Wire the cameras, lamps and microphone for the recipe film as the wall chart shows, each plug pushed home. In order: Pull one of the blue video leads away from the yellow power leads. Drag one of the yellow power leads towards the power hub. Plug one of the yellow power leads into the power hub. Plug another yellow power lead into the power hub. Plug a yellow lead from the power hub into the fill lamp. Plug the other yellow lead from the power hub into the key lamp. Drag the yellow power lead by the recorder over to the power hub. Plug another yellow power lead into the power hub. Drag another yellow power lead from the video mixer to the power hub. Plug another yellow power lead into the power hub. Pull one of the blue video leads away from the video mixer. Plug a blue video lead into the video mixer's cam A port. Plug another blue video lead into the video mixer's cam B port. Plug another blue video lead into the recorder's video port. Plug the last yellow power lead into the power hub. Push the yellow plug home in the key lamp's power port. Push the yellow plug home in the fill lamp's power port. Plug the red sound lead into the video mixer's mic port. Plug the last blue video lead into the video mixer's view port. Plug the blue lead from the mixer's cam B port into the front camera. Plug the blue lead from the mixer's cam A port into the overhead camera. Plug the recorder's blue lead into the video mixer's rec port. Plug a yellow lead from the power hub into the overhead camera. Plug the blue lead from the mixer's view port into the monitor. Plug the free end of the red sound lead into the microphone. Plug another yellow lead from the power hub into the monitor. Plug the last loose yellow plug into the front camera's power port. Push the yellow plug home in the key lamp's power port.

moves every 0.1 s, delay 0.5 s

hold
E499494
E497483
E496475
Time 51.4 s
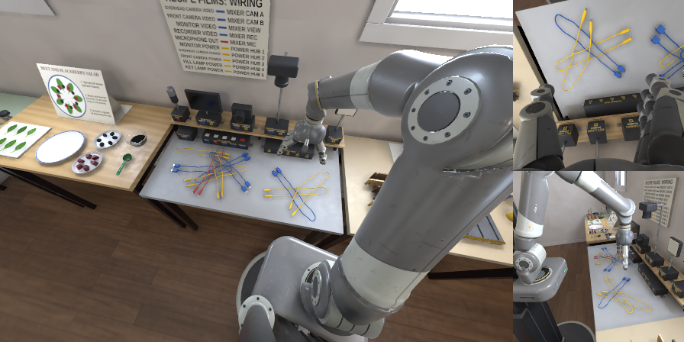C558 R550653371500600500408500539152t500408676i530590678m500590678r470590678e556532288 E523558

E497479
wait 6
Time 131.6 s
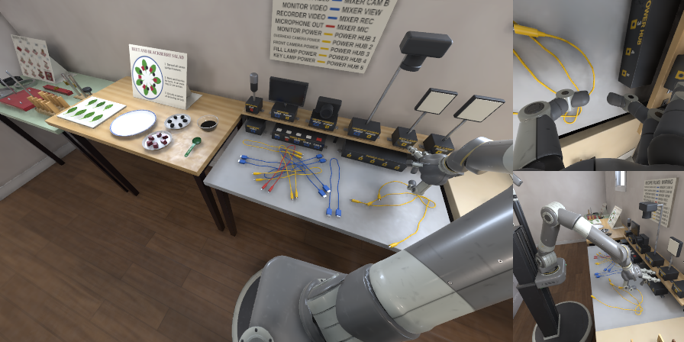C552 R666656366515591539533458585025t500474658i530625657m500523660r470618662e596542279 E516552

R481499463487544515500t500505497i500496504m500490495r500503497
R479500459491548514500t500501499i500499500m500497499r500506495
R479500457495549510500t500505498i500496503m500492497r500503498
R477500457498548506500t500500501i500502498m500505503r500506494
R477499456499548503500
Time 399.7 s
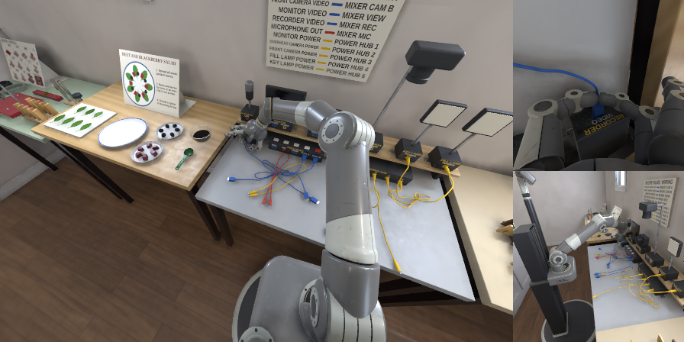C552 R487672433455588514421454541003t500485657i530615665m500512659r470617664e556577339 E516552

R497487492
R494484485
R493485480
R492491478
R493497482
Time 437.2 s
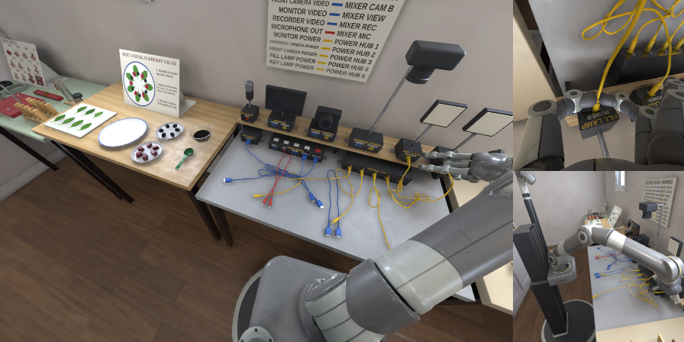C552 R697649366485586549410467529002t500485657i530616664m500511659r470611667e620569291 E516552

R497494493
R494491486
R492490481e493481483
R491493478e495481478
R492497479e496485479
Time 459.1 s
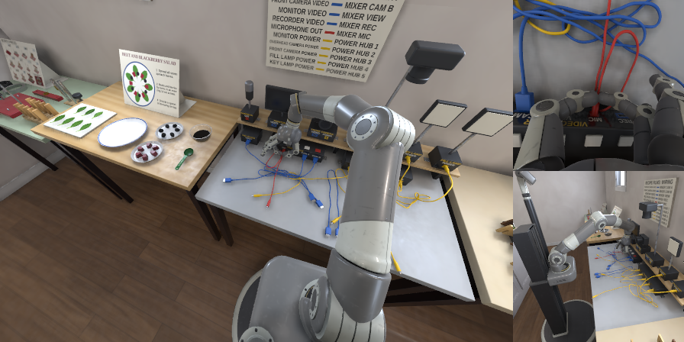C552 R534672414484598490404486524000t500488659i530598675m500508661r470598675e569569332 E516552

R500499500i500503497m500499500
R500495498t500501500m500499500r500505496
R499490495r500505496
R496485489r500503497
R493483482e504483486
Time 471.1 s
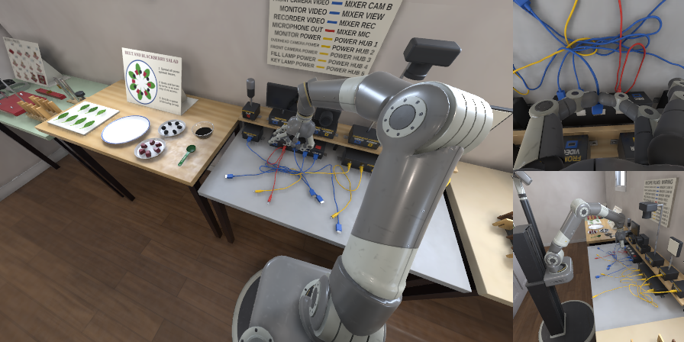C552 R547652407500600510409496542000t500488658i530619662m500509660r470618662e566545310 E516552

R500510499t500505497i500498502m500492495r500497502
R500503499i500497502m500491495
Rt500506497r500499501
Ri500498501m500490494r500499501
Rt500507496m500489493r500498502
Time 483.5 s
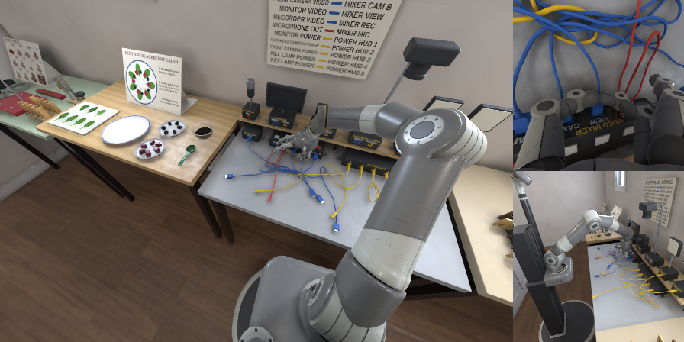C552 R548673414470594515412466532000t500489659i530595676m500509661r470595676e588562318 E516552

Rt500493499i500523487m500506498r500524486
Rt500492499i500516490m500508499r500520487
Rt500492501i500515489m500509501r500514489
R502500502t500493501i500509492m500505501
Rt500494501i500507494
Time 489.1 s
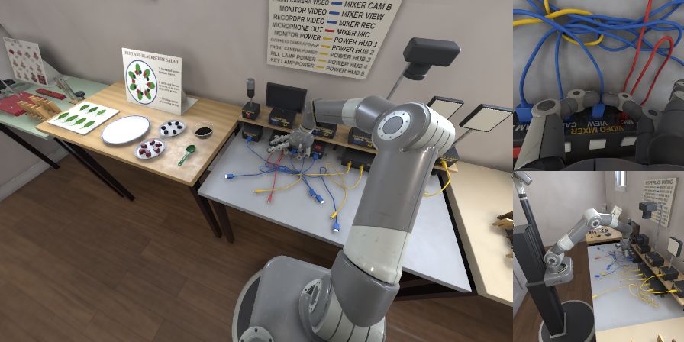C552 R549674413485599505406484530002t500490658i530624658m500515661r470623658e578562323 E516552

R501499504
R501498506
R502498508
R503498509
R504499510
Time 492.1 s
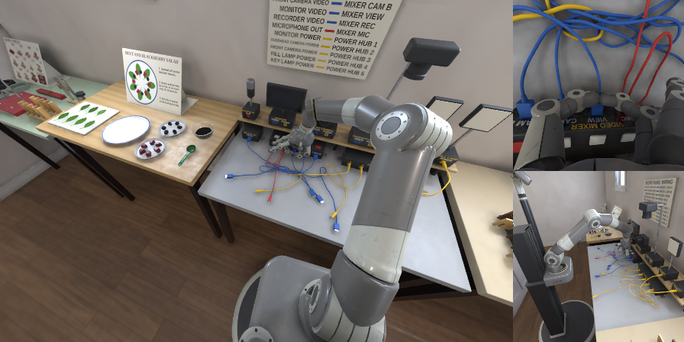C552 R549673415485599505406484530000t500490658i530617663m500511659r470615665e578563324 E516552

Rt500492500i500511491m500505501r500507494
Rt500492500m500506501r500506495
Rt500492501i500506495m500506502
R502500502t500493501m500503501
Rt500494501
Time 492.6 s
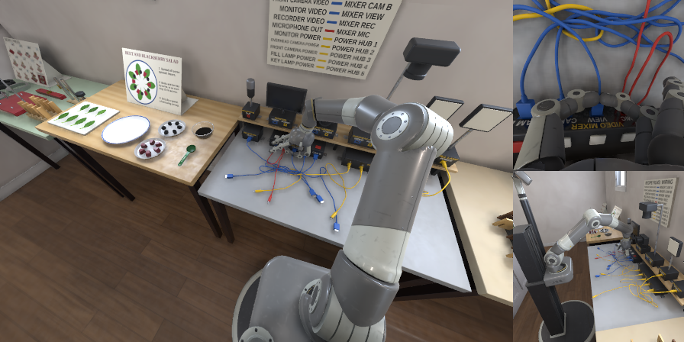C552 R549673415485599505406484530000t500490658i530614666m500511659r470618663e577562324 E516552

R503500501
R503496500t500495501
R501491497
R497485489
R493482482t500500501
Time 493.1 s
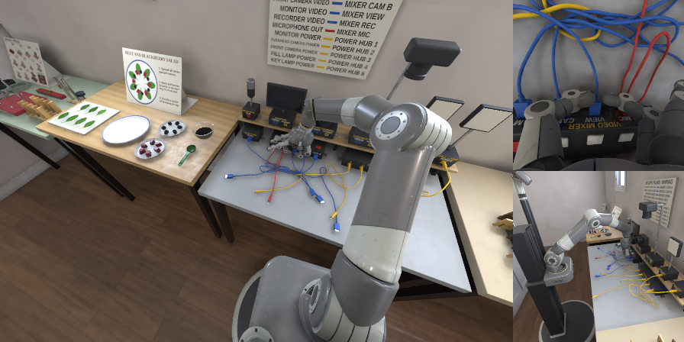C552 R548673415485599505406484530011t500482657i530625657m500517660r470625657e577562324 E516552

R491487479t500503500
R492495479
R494499484
R496499490
R498500496
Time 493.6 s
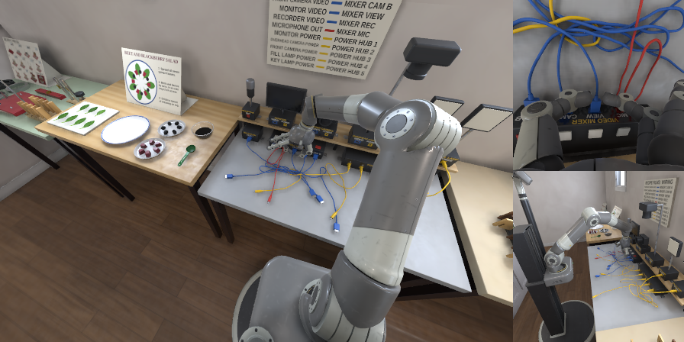C552 R548668412485599505406484530016t500478658i530625657m500517660r470625657e577559321 E516552

hold
R500500500
hold
Rt500496500m500505500
R500496500t500492500m500508500
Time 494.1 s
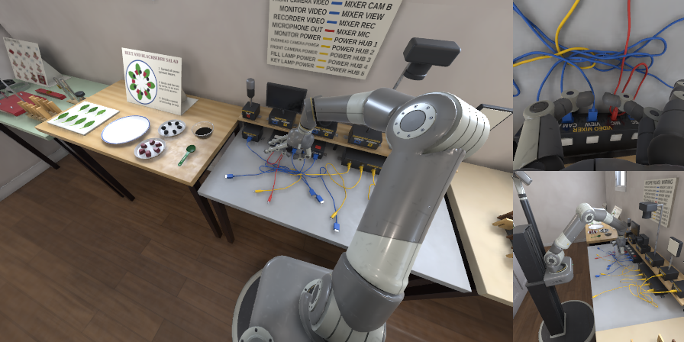C552 R544665403485599505406484530013t500481658i530625657m500517660r470625657e576552314 E516552

R500492500t500493500
R500488498500502499500
R501487496500505498500
R503491492500512496500
R506496486499519494500
R510499479498528493500e485484485
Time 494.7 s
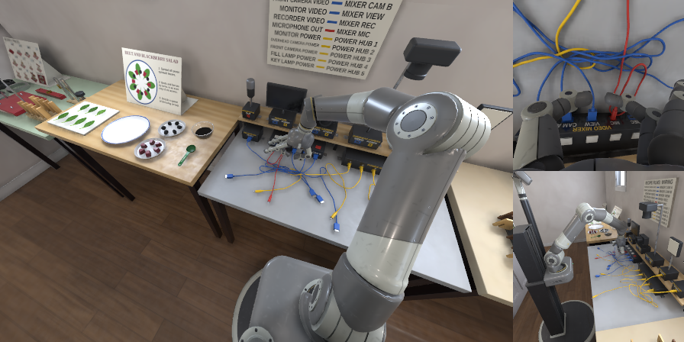C552 R544664403485599505406484530022t500477658i530625657m500522660r470625657e576552314 E516552

R513500474496536494500e484485484
R516500469495542497500e485486484
R516500467495546499500
R517499466496547500500
R517499466498547500500
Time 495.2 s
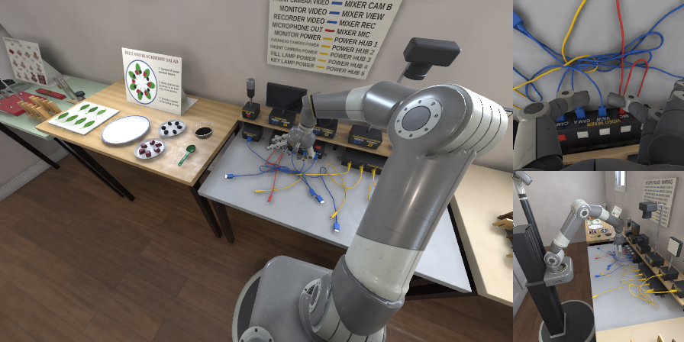C552 R546660398494600507415491551028t500474658i530625657m500525660r470625657e571546309 E516552

R517500466500547499500
R517500467500546497500
R515500470498543492500
R512500473496539488500
R511501475493537485500
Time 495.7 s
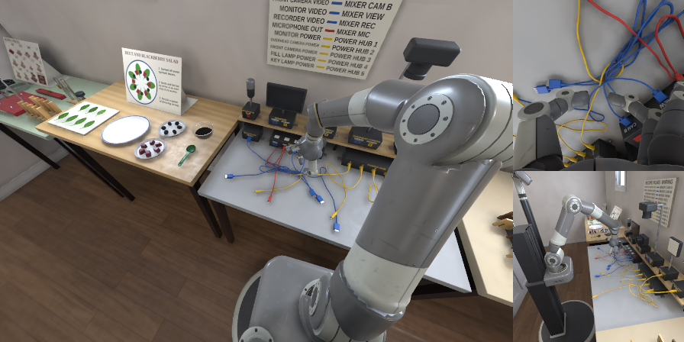C552 R556660381501600501483499599028t500473658i530625657m500525660r470625657e563538299 E516552

R512501475488537483500
R511501480484532482500
R508501486482524484500
R505502492484516488500
R503502496489508492500
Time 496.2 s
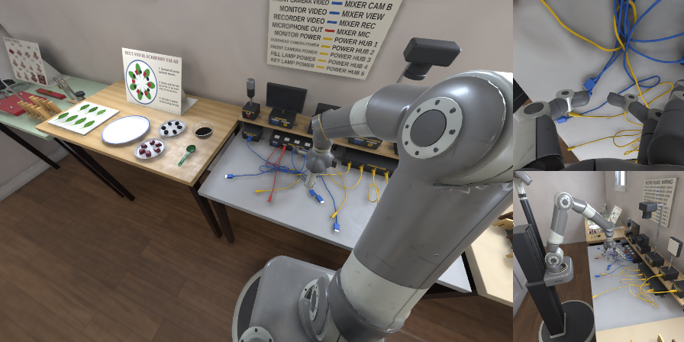C552 R564660363513599494562496578028t500473658i530625657m500525660r470625657e556532289 E516552

R501501499494502496500
hold
R500500500
R500500500499500500500
hold
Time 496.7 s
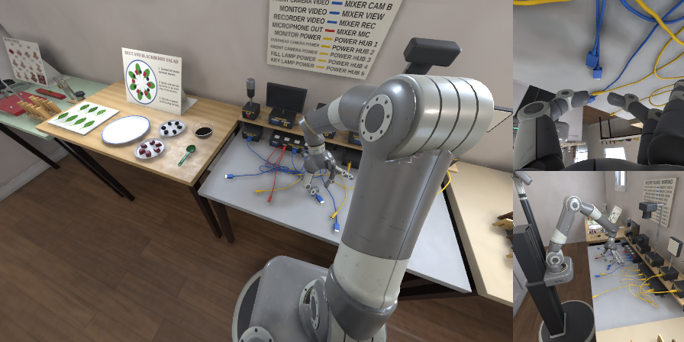C552 R569660354528587459590491542028t500473658i530625657m500525660r470625657e552539303 E516552

hold
R500502498
R501506498500499500500
R502513497500498500500
R502519497500498500500
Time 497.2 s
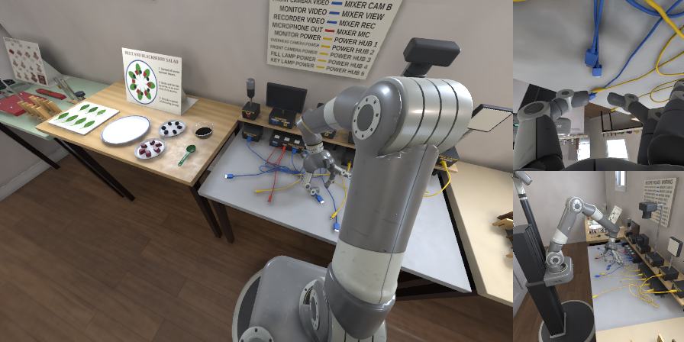C552 R569660354529585455590490541028t500473658i530625657m500525660r470625657e552541306 E516552

R502522497500498500500e505506509
R502522498
R501522498
R500520500
R500515500
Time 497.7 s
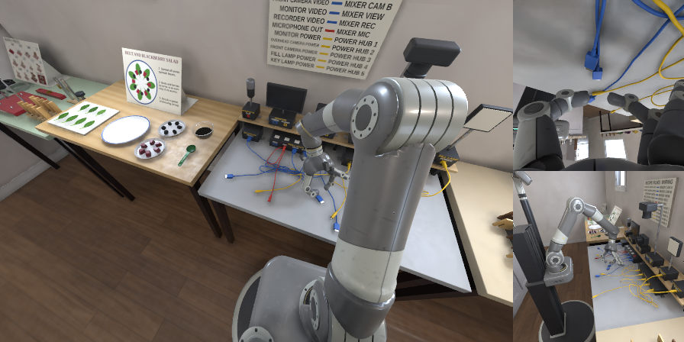C552 R570664352530584456590491543028t500473658i530625657m500525660r470625657e552542308 E516552

R500508500
hold
R500504502
R500504504500499500500t500498502i500498501
R499504505t500498503i500498502
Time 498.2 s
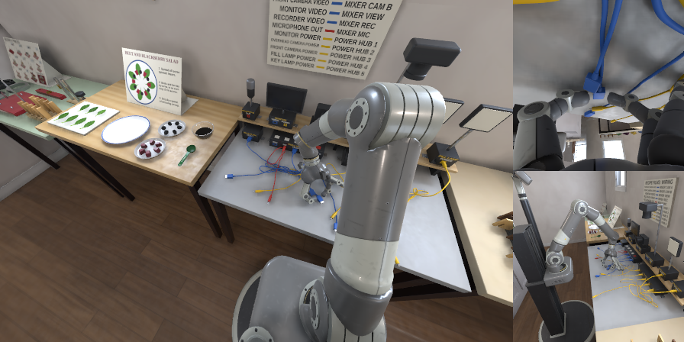C552 R571676352531584456589491545028t500474658i530625657m500525660r470625657e553546314 E516552

R498504505
R499504504t500497504i500497502
R499504503
Rt500501503i500498501m500496500
Rt500503501i500499501m500495500
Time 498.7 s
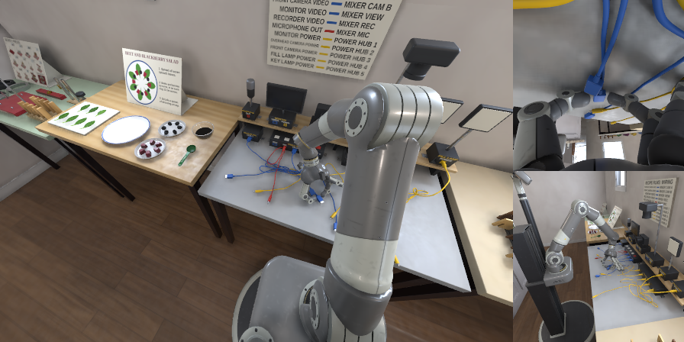C552 R570677353531585457589490545027t500475656i530626656m500525660r470625657e553547315 E516552

Rt500503501m500495500
Rt500503501i500499501m500495500
Rm500495500
Rm500499500
Rt500501500i500498502m500493497r500499501
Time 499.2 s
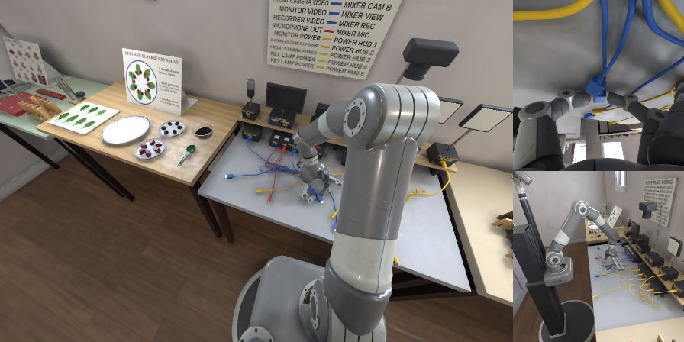C552 R570677354531585457589491545024t500476657i530625656m500523660r470625657e553547315 E516552

Rt500510495i500496504m500480488r500496503
Rt500517490i500493506m500469479r500493506
Rt500520489i500493506m500468477r500492507
R502504500i500493506m500469479r500492506
R504504501i500493506r500492506
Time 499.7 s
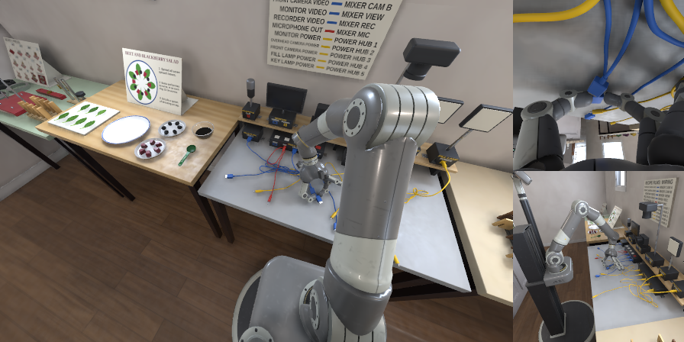C552 R569677354531585457589491545017t500478657i530626655m500519661r470625657e553547315 E516552

R507503502t500520489r500492506
R510501503t500521488i500492506m500468478r500492505
R512498504i500492506r500492505
R510491503i500492506m500467477r500496502
R507484501t500521487i500492506r500495503
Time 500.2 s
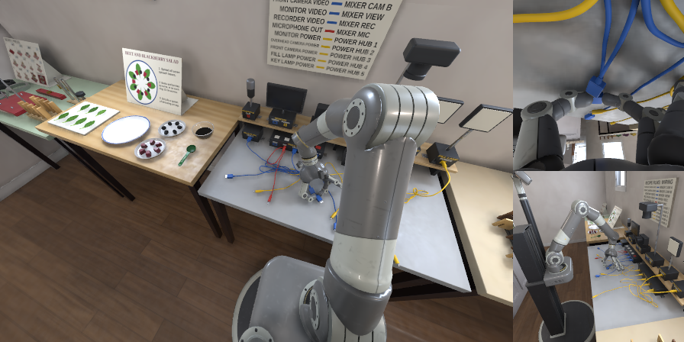C552 R570677354531585457589490545013t500479656i530624657m500516659r470615665e553547315 E516552

R503483500t500520488i500492505m500469478r500494503
R501487500t500517491i500492505m500473483r500492504
R500493500t500514493i500492505m500477487r500492504
Rt500511495i500492505m500483491r500493503
Ri500492505
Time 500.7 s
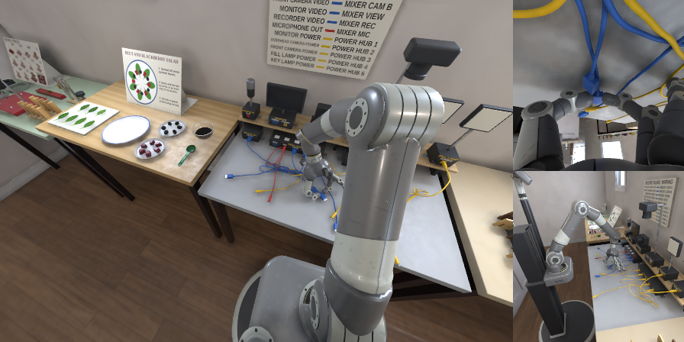C552 R574674355532585457589490545013t500479657i530615664m500515660r470605671e554547314 E516552

Ri500491504r500498500
Ri500491504r500499500
hold
R500499500
R500492500
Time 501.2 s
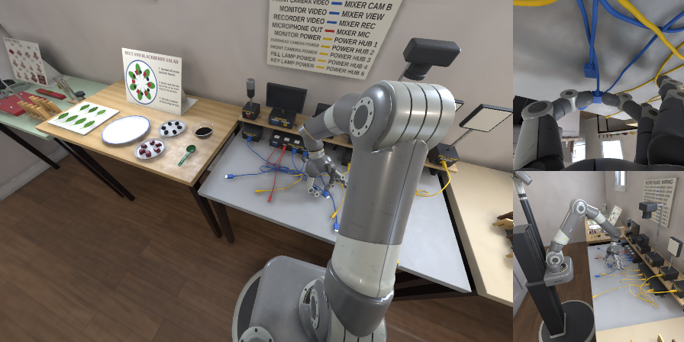C552 R574669356531585457589490545013t500479658i530604672m500515660r470595677e554545312 E516552

R500482500r500501500
R500469501501500501500
R500461502503498502500
R500464504508493506500
R500473508512488511500
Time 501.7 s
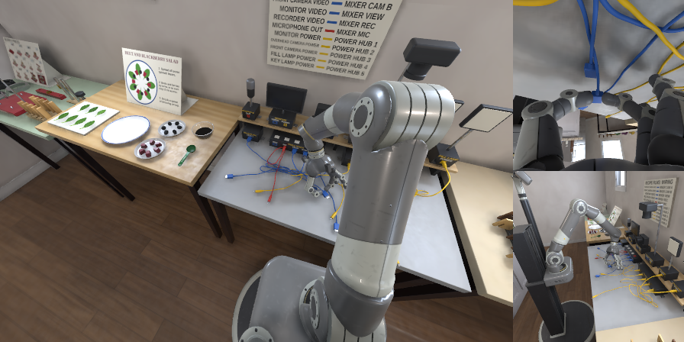C552 R574668355531584456589491545013t500479658i530594676m500515660r470593677e554544311 E516552

R500485515513481514500t500513493i500501500m500480489
R499495522513474516500t500515492m500477486
R498499526512469517500t500517490m500474483
R499499529510466517500t500520488m500470480
R499500533506463514500t500522486m500467476
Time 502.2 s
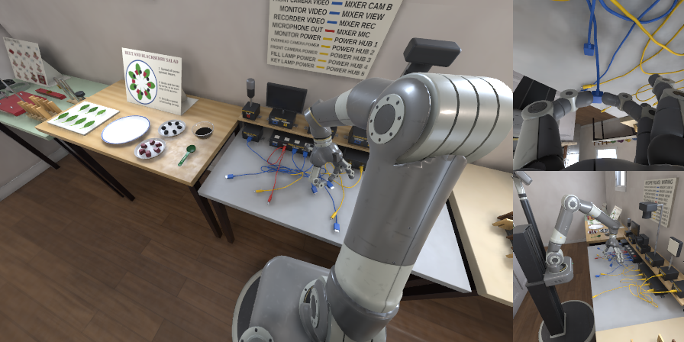C552 R574651357528590467585492551013t500479658i530594676m500515660r470594677e553537300 E516552

R498501537503460509500
R496501538501459505500
R496500537501459502500i500499500
R496500538502458498500e513515523
R496501538503458494500
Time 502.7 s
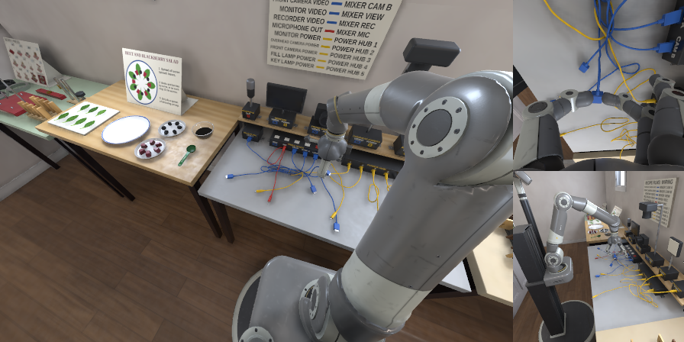C552 R573649374506600498539500592012t500480658i530595676m500515660r470594677e559533289 E516552

R495501536505459490500
R494500535509460488500
R495500531512463487500
R496500527514467488500
R497500521515474490500
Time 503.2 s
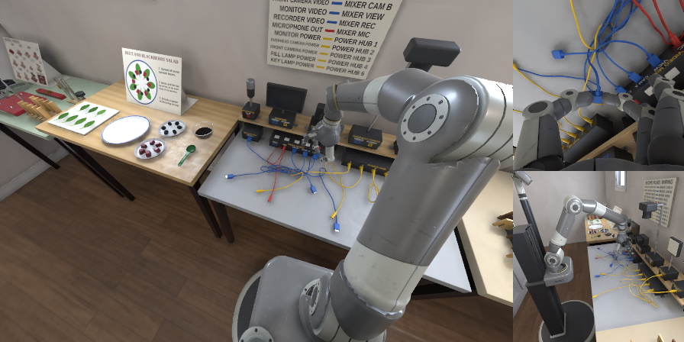C552 R571649395506600503460499592012t500480658i530594676m500515660r470594677e566540302 E516552

R498500514514482492500
R499500508511489494500
R499500503507495497500
R499499501504498499500
R500499500
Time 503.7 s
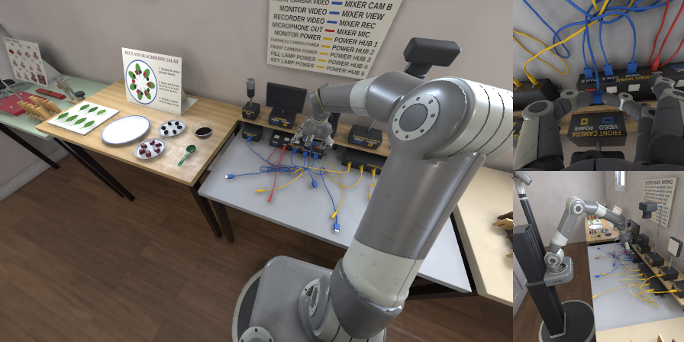C552 R569649412517593532412500547012t500480658i530594676m500515660r470594677e565540302 E516552

hold
hold
R501499502
R503498505500499501500
R504497509
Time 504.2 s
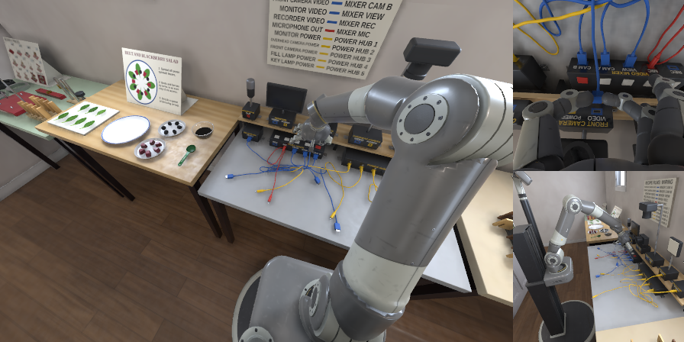C552 R568649415518588544407501537012t500480658i530594676m500515660r470594677e563538299 E516552

R506495511499498501500
R505495511499498501500
R505497511500499501500
R503500509
R502501505
R502501503
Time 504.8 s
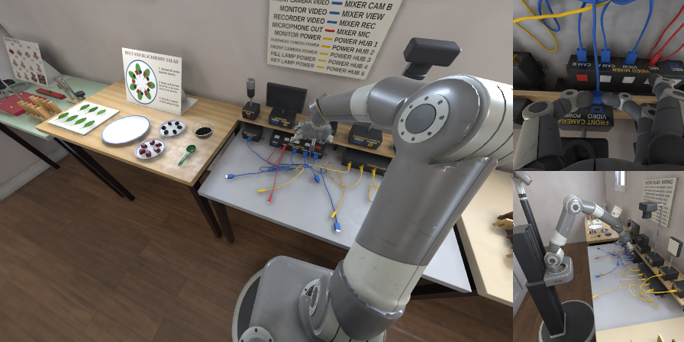C552 R569648417517588544407500536012t500480658i530594676m500515660r470594677e564539300 E516552

R502501503
R501501503
R501500503
R501500504
R502500505
